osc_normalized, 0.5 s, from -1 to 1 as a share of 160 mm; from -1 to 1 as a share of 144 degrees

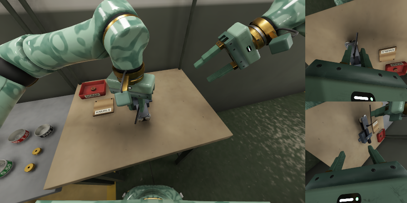R 474 -170 201, 0 64 -77, 1 77 64, 70. L 389 54 122, -1 0 -100, 21 98 0, 26. Base. Camera 186 0 391, 65 0 -76, 0 -100 0

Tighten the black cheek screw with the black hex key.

[0.000, 0.000, 0.000, 0.000, 0.000, 0.000, -0.28, -0.014, -0.016, -0.111, -0.018, -0.025, 0.042, 0.53, 0.000, 0.000, 0.000]
